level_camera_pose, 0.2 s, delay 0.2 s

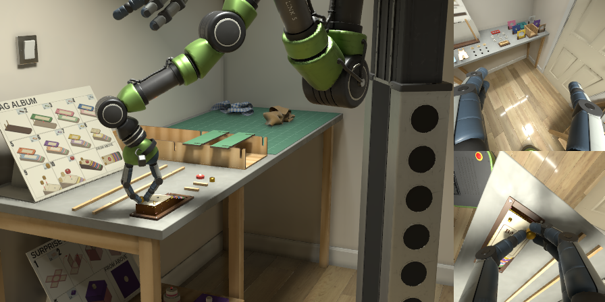R -221 496 1542, -1 100 0, -96 -1 -26, 6, tips 0 -13 145, 12 8 146, -12 12 146. L -141 24 1006, -73 57 -38, -47 -1 88, 126, tips 0 75 145, 12 -74 147, -12 -74 147. Base. Camera 547, 0 24 97, 100 0 0
R445624636499600500404499474006t500500500i500500500m500500500 L465506502427557462453499588126t500500500i500500500m500500500 B500500500

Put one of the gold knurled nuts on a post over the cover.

R445624636500600500426500568000t500503498i500498499m500493497
